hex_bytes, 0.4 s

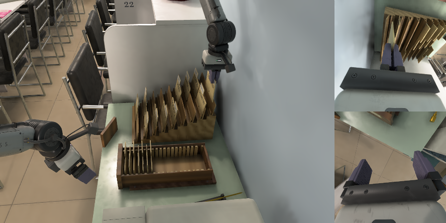R -243 582 496, 29 92 26, 66 0 -75, 94. L 180 493 847, -2 100 0, -99 -2 -10, 3. Base. Camera 780, 1 61 79, 100 -1 0

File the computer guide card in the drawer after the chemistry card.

800800800800800800000B4B9C36A98167FB7F9FF0800800800
